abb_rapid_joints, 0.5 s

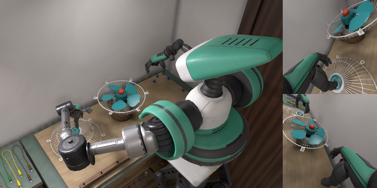R joints 34 46 -24 96 66 -73 -17, 526 -243 233, 0 1 -100, 77 64 1, 76, tips 15 1 124, 24 92 125, 6 92 125, -10 40 66, -21 39 60. L joints 62 58 -79 82 93 -41 -26, 543 276 138, -1 0 -100, -76 65 0, 59, tips 15 -10 124, 23 -84 125, 6 -83 126, -10 -40 66, -22 -39 59. Torso joints 398. Base. Camera -349 637 1159, 56 -49 -67, -64 -77 4
T_ROB_R: MoveAbsJ [34.1,45.5,-24.1,96.0,65.5,-72.8,-17.0], vmax, fine, tool0;
T_ROB_R: g_MoveTo 76.2;
T_ROB_R: Set_thumb [14.6,1.0,124.3];
T_ROB_R: Set_index [24.2,92.4,125.3];
T_ROB_R: Set_middle [6.3,92.0,125.3];
T_ROB_R: Set_ring [-9.7,40.4,66.1];
T_ROB_R: Set_little [-21.4,39.2,59.6];
T_ROB_L: MoveAbsJ [62.5,58.3,-78.7,81.6,93.0,-40.8,-25.7], vmax, fine, tool0;
T_ROB_L: g_MoveTo 58.8;
T_ROB_L: Set_thumb [15.2,-9.8,124.2];
T_ROB_L: Set_index [23.3,-83.8,125.4];
T_ROB_L: Set_middle [5.7,-83.4,125.6];
T_ROB_L: Set_ring [-9.8,-40.3,65.9];
T_ROB_L: Set_little [-21.6,-39.4,59.2];
Set_torso [397.9];
Set_base [0.0,0.0,0.0];

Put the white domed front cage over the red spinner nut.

T_ROB_R: MoveAbsJ [34.0,45.5,-24.2,95.9,65.5,-72.7,-17.1], vmax, fine, tool0;
T_ROB_R: g_MoveTo 76.9;
T_ROB_R: Set_thumb [14.6,0.3,124.3];
T_ROB_R: Set_index [24.2,92.6,125.2];
T_ROB_R: Set_middle [6.3,92.2,125.3];
T_ROB_R: Set_ring [-9.7,40.5,66.2];
T_ROB_R: Set_little [-21.1,39.2,59.1];
T_ROB_L: MoveAbsJ [60.9,59.4,-82.7,80.0,87.5,-33.0,-14.8], vmax, fine, tool0;
T_ROB_L: g_MoveTo 58.9;
T_ROB_L: Set_thumb [15.6,-9.2,124.3];
T_ROB_L: Set_index [23.3,-84.6,125.3];
T_ROB_L: Set_middle [5.8,-83.5,125.1];
T_ROB_L: Set_ring [-9.9,-40.7,65.7];
T_ROB_L: Set_little [-21.4,-39.4,59.3];
Set_torso [398.8];
Set_base [0.0,-0.1,0.0];
